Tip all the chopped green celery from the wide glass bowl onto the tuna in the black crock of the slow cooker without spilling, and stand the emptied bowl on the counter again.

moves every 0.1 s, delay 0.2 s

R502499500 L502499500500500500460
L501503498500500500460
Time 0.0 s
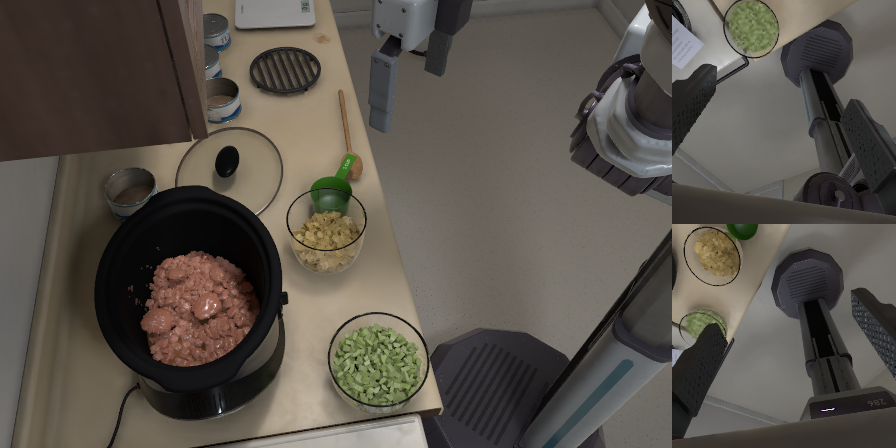C552 R532614451500600500559500581104e605538457 L524607375500600500559500581104e563541327

L500509495501501501460e502503493
L497520489503502501460e500511481
L494531482504503502460
L492540478505505503460e490530465
L490543477506505503460e493532465
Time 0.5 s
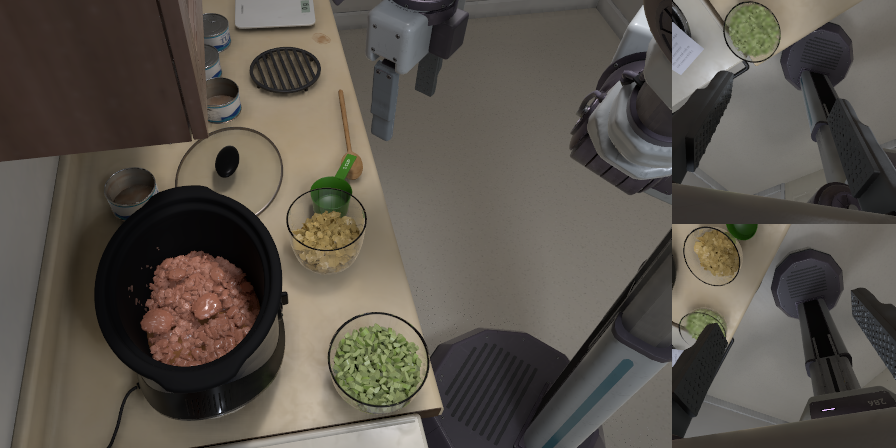C552 R532614451500600500559500581104e605538457 L522615371499600503561498579069e562546319

L491544478506505503464e497531468
L492543479505505503500e497533470
L492543479505505503500e497536471
L491543480506506504500e501533474
L491544479506506504500e503534476
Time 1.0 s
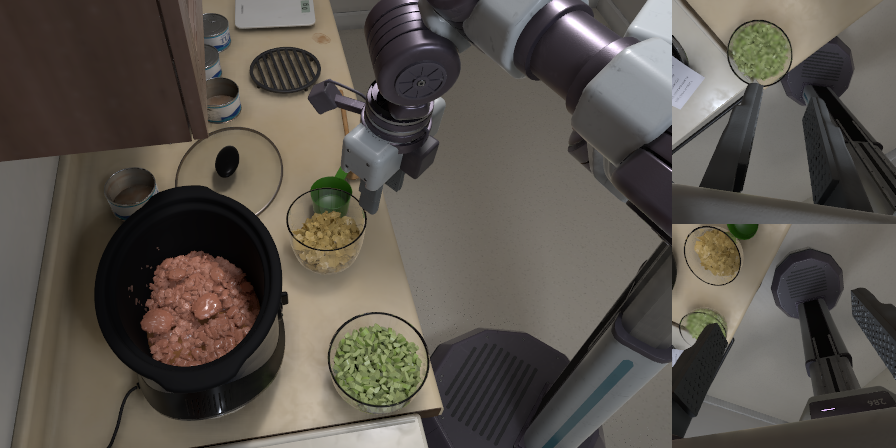C552 R532614451500600500559500581104e605539457 L516639359496599515568492573024e560564302

R502500500 L491545479506505504500e503537477
L491545479506506504500e504536480
L491545480507506504500e506530484
L492546481507506504500
L492545482507507504500
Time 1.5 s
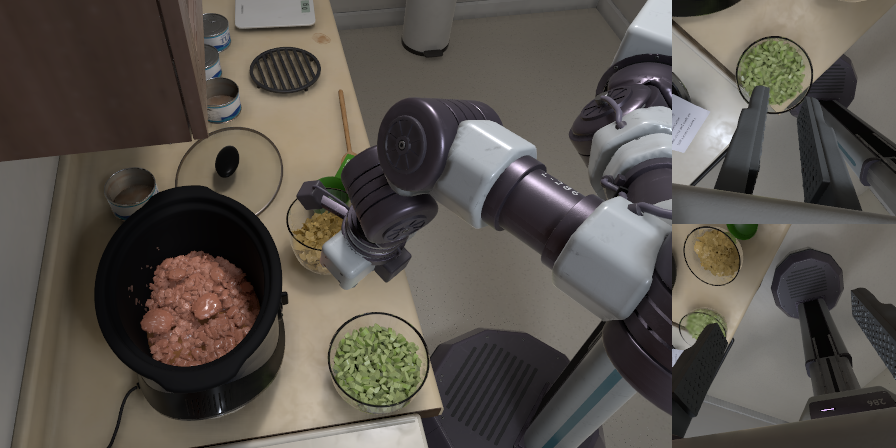C552 R532614451500600500559500581104e605538457 L509666348492595530577487562024e563582290

L492545484508507505500
L492547485509507505500
L492547486509508505500
L492547488509509506500
L493547492511510506500
